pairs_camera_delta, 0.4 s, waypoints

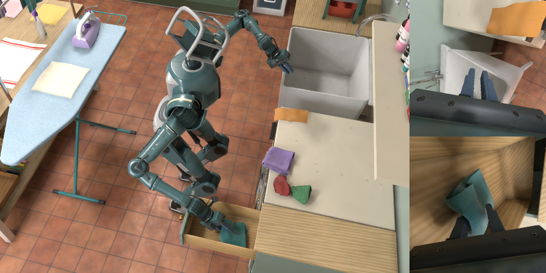R 105 427 1826, 71 59 39, 64 -30 -71, 34. L 437 -338 2076, 67 60 45, -70 28 66, 14. Base. Camera 2458, 0 -61 -79

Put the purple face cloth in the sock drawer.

R: position x=-3 y=-3 z=-2 rotation rx=+0.1 ry=-0.4 rz=+0.3 | base forward=+0 left=+0 turn_left=+0.0
